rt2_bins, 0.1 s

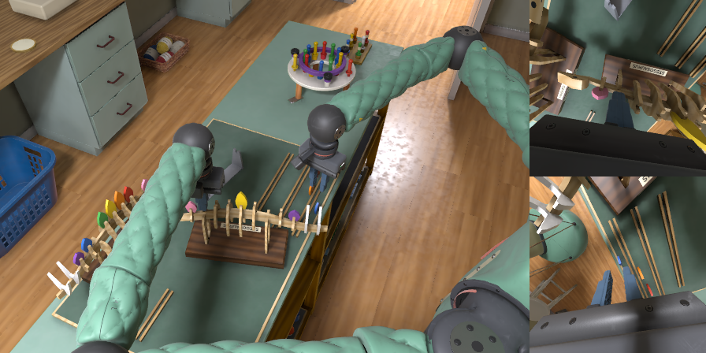R 590 -6 149, 0 1 -100, 98 19 0, 20. L 722 270 171, 1 0 -100, -77 -64 0, 0. Camera 77 653 1069, 50 -46 -73, -67 -74 0

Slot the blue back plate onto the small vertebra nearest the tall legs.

0 129 125 119 129 129 133 208 128 128 128 128 128 128 255
